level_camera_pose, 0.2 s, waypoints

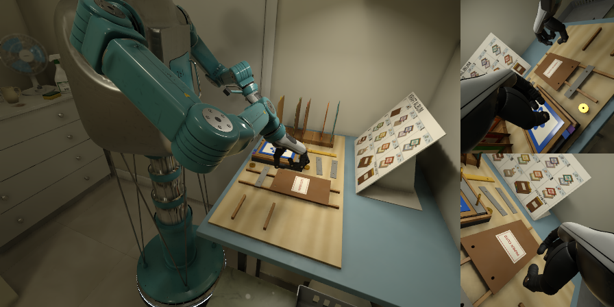R 186 428 598, 0 100 0, 100 0 -10, 13, tips 17 27 107, 17 67 108, 6 44 74. L 113 384 815, 0 100 0, -81 0 58, 15, tips 15 -32 124, 21 -62 126, 4 -62 125. Base. Camera 540, 0 52 85, 100 1 0
R547607400500600500600500490013t500500500i500500500m500500500 L528596454500600500419500558015t500500500i500500500m500500500 B500500500

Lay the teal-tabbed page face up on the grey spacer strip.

L529584454500600500419500558015t501500500i500500499
